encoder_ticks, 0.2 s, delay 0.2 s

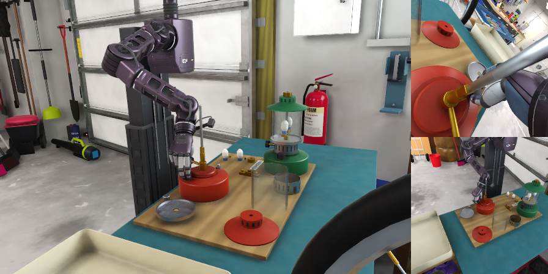R joints 39 77 -74 94 33 -66 114, 389 -498 914, 0 0 -100, 30 -95 0, 20, tips 12 23 104, 20 56 105, 5 56 105, -9 36 47, -18 35 43. Torso joints 802. Base. Camera 862 -1260 1281, -45 85 -28, 89 46 -4
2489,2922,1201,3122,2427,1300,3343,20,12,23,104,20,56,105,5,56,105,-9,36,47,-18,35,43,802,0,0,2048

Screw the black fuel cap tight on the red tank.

2529,2911,1166,3112,2448,1263,3376,5,14,39,99,18,47,102,5,49,102,-9,36,47,-18,34,43,803,0,0,2048
